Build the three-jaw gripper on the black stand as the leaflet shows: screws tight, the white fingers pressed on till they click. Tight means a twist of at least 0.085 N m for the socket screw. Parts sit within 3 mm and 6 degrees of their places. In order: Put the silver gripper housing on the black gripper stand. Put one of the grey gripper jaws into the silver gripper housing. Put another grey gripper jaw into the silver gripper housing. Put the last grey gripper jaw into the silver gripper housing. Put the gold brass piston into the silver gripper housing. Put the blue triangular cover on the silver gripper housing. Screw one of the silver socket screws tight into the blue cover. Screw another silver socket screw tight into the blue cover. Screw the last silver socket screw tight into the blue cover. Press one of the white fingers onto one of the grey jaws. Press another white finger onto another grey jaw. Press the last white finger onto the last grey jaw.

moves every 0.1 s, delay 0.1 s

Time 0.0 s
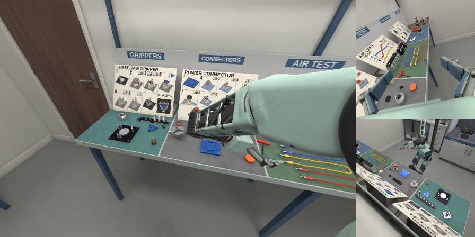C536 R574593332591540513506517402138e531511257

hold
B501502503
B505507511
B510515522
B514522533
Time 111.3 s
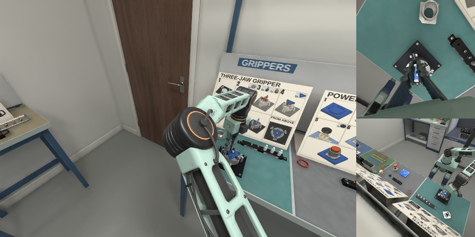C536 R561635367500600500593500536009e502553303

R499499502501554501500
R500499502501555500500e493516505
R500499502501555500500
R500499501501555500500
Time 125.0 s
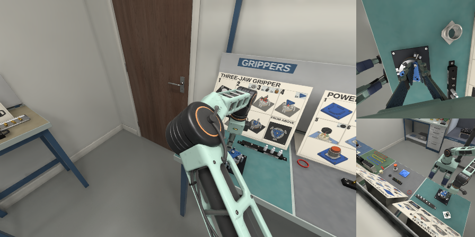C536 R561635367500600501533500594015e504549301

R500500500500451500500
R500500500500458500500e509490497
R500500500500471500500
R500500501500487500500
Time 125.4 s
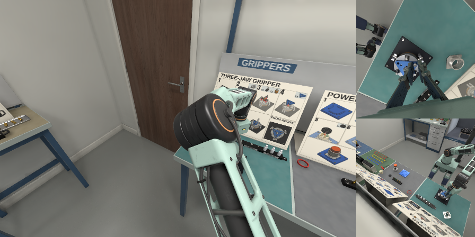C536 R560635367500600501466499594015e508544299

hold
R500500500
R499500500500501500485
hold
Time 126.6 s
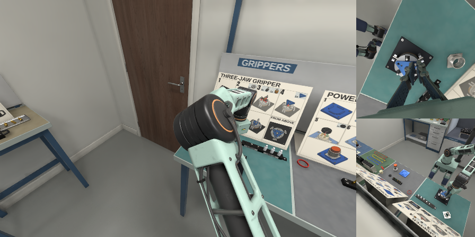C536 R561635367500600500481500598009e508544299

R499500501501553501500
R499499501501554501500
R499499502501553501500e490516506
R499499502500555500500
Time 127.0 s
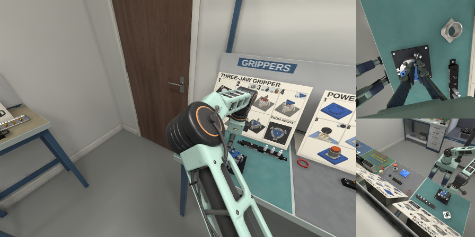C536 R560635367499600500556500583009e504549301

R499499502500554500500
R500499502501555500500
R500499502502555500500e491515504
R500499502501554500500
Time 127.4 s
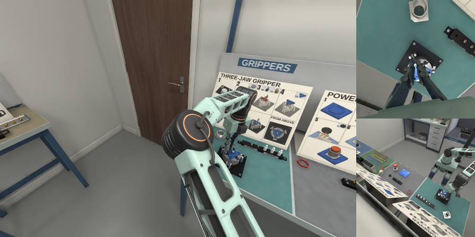C536 R561635367499600500599501516008e500556304

R500499502501553500500
R500499502501555500500
R500499502501555500500e494515504
R500499502501555500500
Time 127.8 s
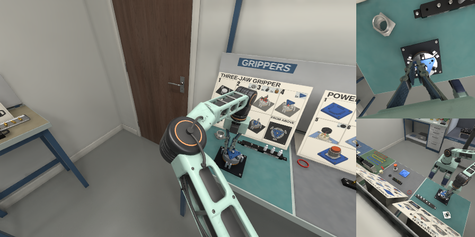C536 R561635367499600500580500440008e498562305

R500499501501555500500
R501499501501554500500e496513503
R501499501501554500500
R501499501501555500500
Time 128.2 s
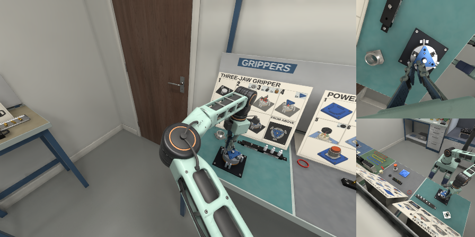C536 R561635367499600500512500401009e496568307

R501500500500551500500
R500500500500542501500e499510503
R500500500500529500500
R500500500500513500500
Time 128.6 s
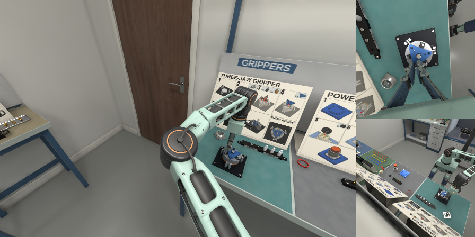C536 R561635367499600500446500416008e496572308

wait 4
R500501500
hold
hold
R500501500500506500500
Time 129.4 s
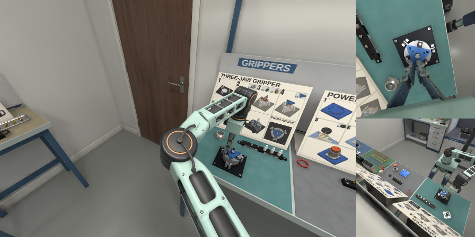C536 R561635367499600500441500419008e496573309

R500501500500513500500
R500501499500518500500
R500501499500521500500
R500501499500520500500
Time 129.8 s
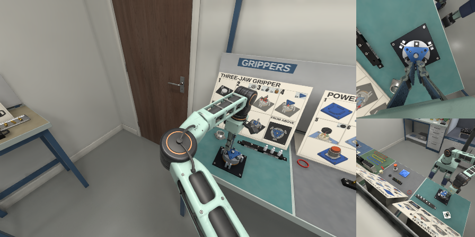C536 R561635367500600501426500432008e495573309

R500501500500516500500
R500502500500509500500
hold
hold
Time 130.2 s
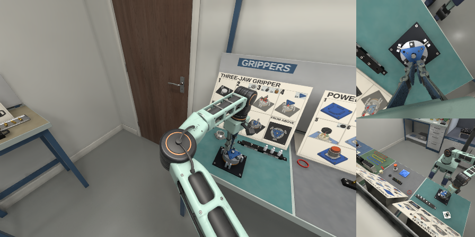C536 R561635367500600501415500447008e495574309

R500502500500501500515
R500502500500500500506
hold
hold
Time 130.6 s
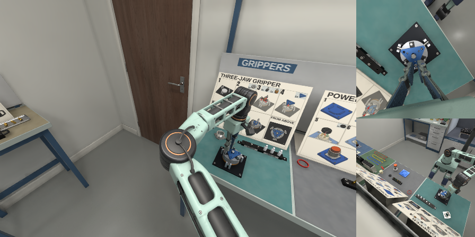C536 R561635367500600501415500448014e495574309

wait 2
R500489500500499500500e501499500
R502479500500496500500
R507480502500491500500
R511488504500485500500
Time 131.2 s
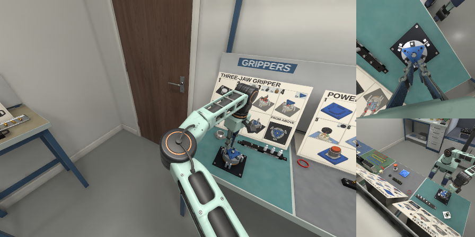C536 R561630367500600501416500445015e496572309

R512494505499482500500
R513497505499482500532
R514498505500482500500
R513499505501481500500
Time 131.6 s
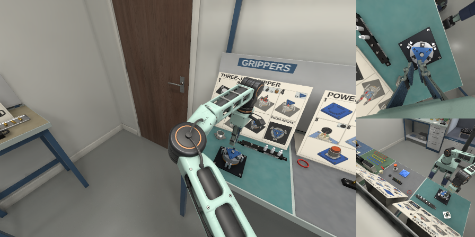C536 R567627369500600500432500426017e502569311

R512500505500481500500
R513501505500481500500
R513502505500482500500
R513501505500482499500
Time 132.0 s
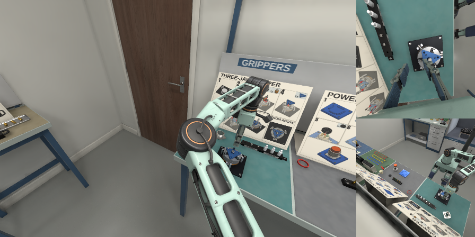C536 R572627371499600500456500410047e508567312

R512501505500481499500e511502505
R513502505500481500500
R513503505500482500500
R513502505501482500500
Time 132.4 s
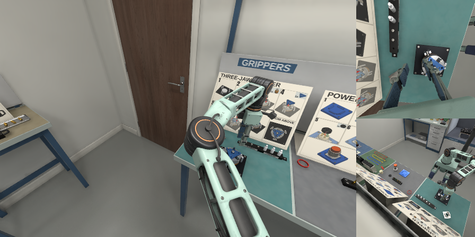C536 R578627373500600500483500401047e513568314

R512502505501481500500
R513502505500481500500
R513502505500482500500
R512503505500482500500
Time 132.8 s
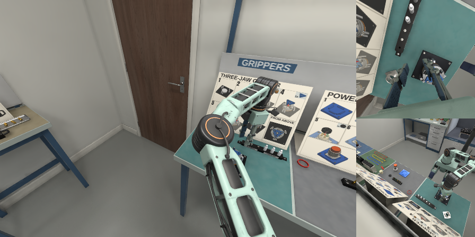C536 R583628375499600500512500401047e519567316

R513503505500482499500
R513503505500482499500
R513503505500481500500
R513502505500481500500
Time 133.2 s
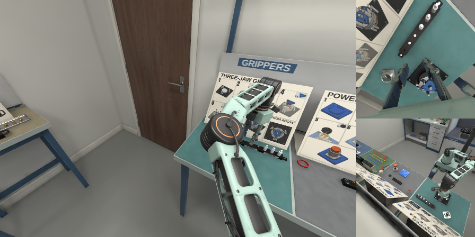C536 R589629377500600500538500408047e525567317

R513503505500482500500
R513504506501482500500e514505503
R513505506501482500500
R513505507500481500500
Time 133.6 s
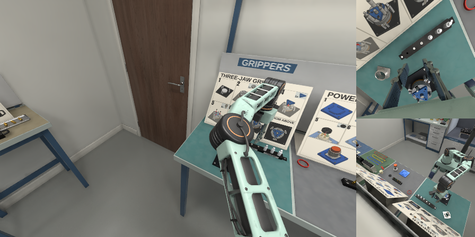C536 R595631380499600500563500422047e532568318

R514506507500482500500
R514508508500484500500
R512511509500488500500
R509511509500492500500
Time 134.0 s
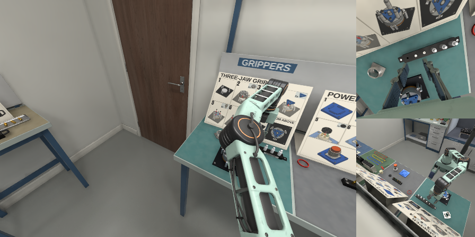C536 R600633383499600500581501442047e541571319

R505507506501496500500
hold
hold
hold
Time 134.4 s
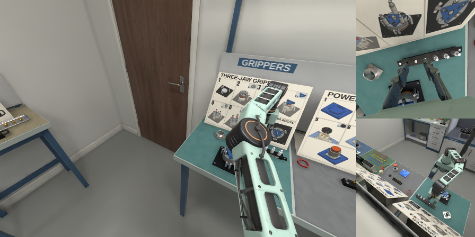C536 R603636385499600500585501448047e545573320

hold
R500500500500500500474
hold
hold
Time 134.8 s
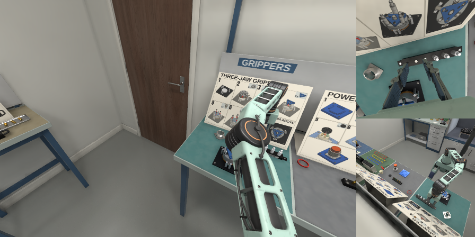C536 R603636385499600501585501448043e545573320

hold
hold
hold
R500504499
R500512499
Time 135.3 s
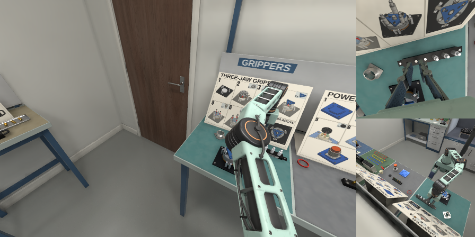C536 R603636385499600501585501448021e545573320

R500518500500500499500
R501518500
R501515499
R500512499
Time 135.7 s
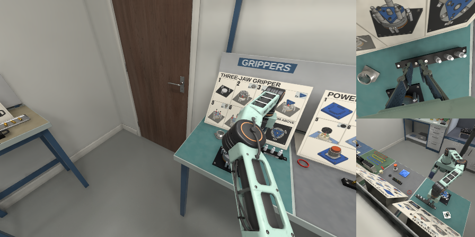C536 R603643385500600500585500448021e543575320

R499509500
hold
hold
R500499500500500500480
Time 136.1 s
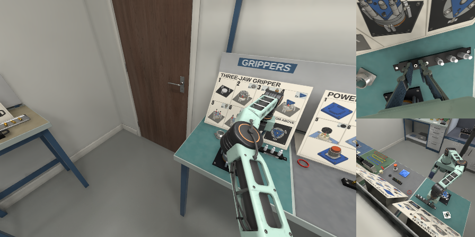C536 R603646385500600500585500448021e542577321

hold
hold
hold
hold
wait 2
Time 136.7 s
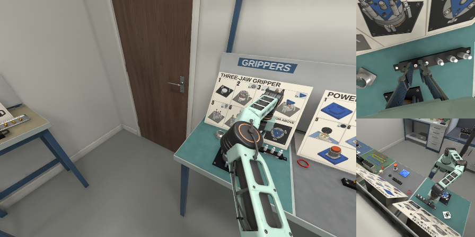C536 R603646385500600500585500448014e542577321

hold
hold
hold
R500494500
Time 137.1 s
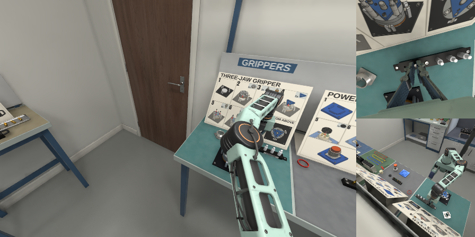C536 R603646385500600500585500448008e542577321

R500487500
R500484500
R500487500
R501492500
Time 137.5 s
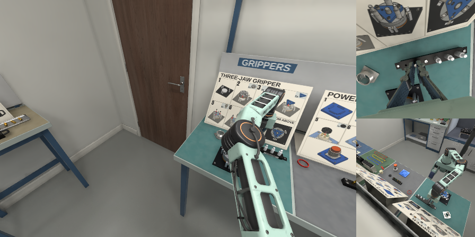C536 R603642385500600501585500448008e543575320

hold
hold
hold
R493498491500498500500
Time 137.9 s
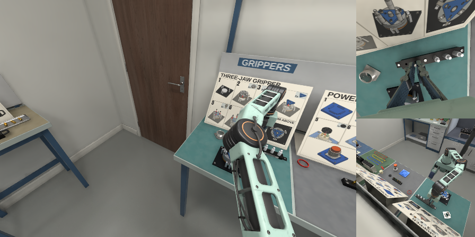C536 R603640385500600500585500448008e543574320

R486495483500494500500
R480492480500489499500
R480492481499485500500e468489494
R480492483498483500500
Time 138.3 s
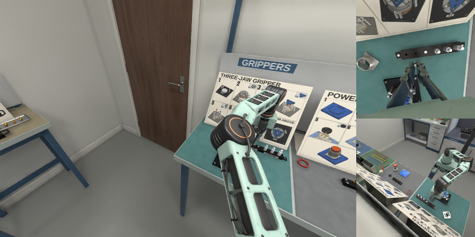C536 R597638378500600502591500458008e533570319

R481492485498482500500
R482492486499482500500
R483492487499482500500
R483492488499482500500
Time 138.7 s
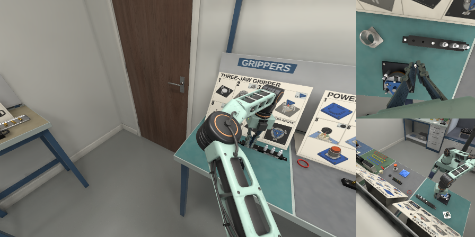C536 R589635372500600501599500484008e522565315

R483492489499482500500
R484492489499482500500
R483492489499482500500
R483492489499482500500
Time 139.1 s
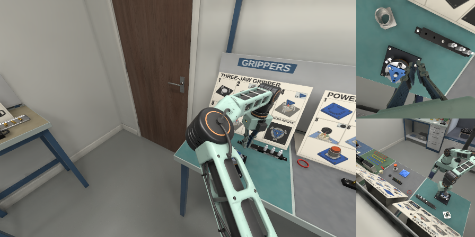C536 R581631367500600500599500512008e514559311

R483493489499482500500e485491489
R485495489499483500500e486492490
R485497490499484500500e488491489
R489500493500488500500e491494492
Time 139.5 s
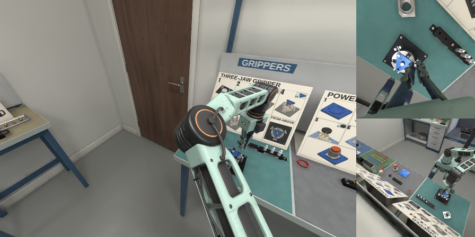C536 R574629362501600500592500538008e507554306

R493504495500492500500
R496504497
R498502499499499501500
hold
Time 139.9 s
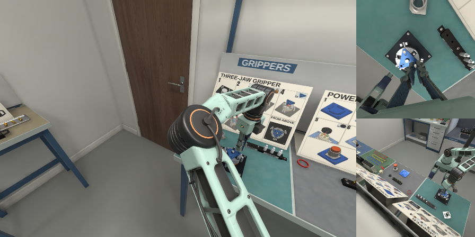C536 R571630360500600500588500547008e504552303

hold
hold
R500504500501500499500
R501508501
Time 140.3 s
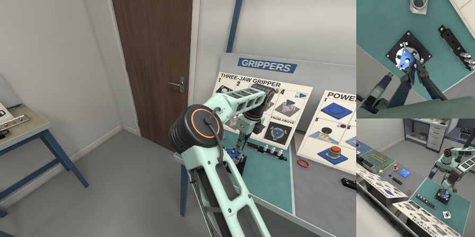C536 R571630360500600500588500547008e505552303

R501508501
R501505500
R500503500
hold
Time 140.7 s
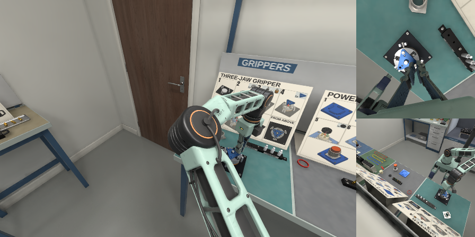C536 R571633360501600500588499547008e504553304

R500500500
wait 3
R500501500
R500503500
R500504500
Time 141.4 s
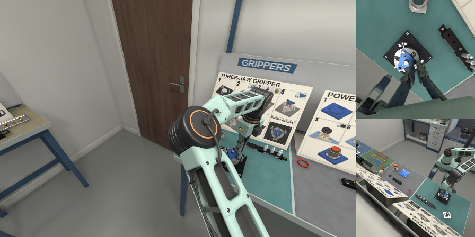C536 R571633360501600500588499547008e504553304

R500503501501502500500
R500502501501514500500
R500502501501528501500
R500502501501541501500e495514506
